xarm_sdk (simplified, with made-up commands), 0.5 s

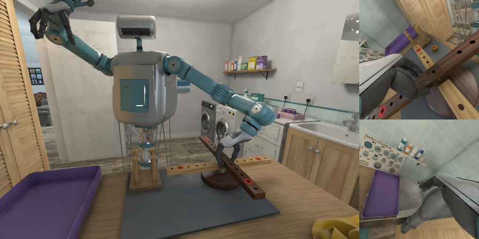R 469 -57 570, 0 0 -100, 100 0 0, 96, tips 15 -12 123, 21 106 124, 4 106 125. L 310 564 113, -8 -5 -100, -54 84 0, 30, tips 16 -24 124, 24 -69 126, 6 -69 125. Base. Camera 914 590 431, -91 -34 -25, -35 94 0
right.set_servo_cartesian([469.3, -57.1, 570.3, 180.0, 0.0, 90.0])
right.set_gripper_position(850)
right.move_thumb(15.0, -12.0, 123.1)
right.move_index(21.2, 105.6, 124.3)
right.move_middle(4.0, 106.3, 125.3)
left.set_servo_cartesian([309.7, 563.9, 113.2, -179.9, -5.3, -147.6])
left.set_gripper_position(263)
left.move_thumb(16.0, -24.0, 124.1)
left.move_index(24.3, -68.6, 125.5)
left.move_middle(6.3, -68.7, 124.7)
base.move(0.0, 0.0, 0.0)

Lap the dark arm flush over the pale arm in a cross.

right.set_servo_cartesian([469.0, -57.3, 570.1, 180.0, 0.0, 90.0])
left.set_servo_cartesian([309.8, 562.6, 100.8, -180.3, -5.1, -147.5])
left.set_gripper_position(131)
left.move_thumb(20.0, -57.0, 111.3)
left.move_index(21.9, -49.7, 119.6)
left.move_middle(5.6, -53.0, 119.0)
base.move(0.2, -0.1, 0.0)
